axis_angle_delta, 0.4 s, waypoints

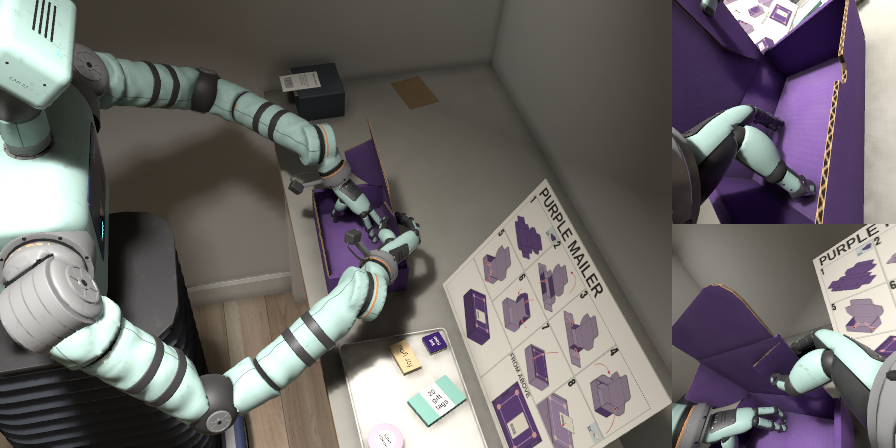R 571 -18 1009, 1 97 -25, 100 -1 0, 8, tips 12 30 103, 17 49 104, 3 52 105. L 531 97 862, 2 -1 -100, -72 69 -2, 81, tips 13 9 102, 18 -88 105, 3 -93 104. Base. Camera 306 -824 1956, 13 65 -75, 98 -20 0

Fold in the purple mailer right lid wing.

right position: -0.1 -1.5 -0.1; rotation: -0.37 0.92 0.13 0.2; gripper: 2.7; thumb: 0.0 -1.5 0.1; index: 0.0 1.3 0.0; middle: 0.0 1.2 0.0
left position: 0.0 0.2 -0.9; rotation: 0.27 0.85 0.45 0.8; gripper: 7.1; thumb: 0.1 -0.3 0.0; index: 0.0 -0.2 0.0; middle: -0.1 0.6 0.2
base: 0.0 0.0 0.0
